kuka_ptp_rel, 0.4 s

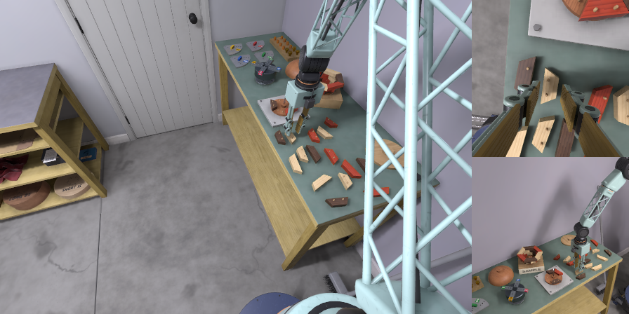R joints -1 49 102 0 29 -22, 817 17 65, 0 0 -100, 39 -92 0, 40. Torso joints 222. Base. Camera 55 217 795, 62 6 -78, 9 -100 0

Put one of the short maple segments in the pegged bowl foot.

PTP_REL {A1 0.00, A2 0.27, A3 0.05, A4 -0.01, A5 -0.33, A6 0.00}
